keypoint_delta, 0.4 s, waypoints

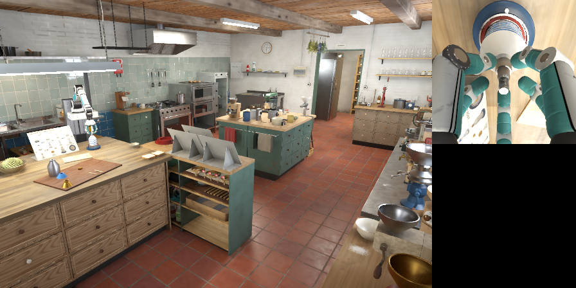R -1391 788 2995, 0 100 0, 0 0 -100, 39, tips 0 -28 146, 26 -9 147, 16 22 146, -16 22 147, -27 -9 147. Base. Camera 975, 0 30 96, 100 0 0

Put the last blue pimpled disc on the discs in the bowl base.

R493424518494503497506499488t500500500i500500500m500500500r500501500l501500500 B500500500
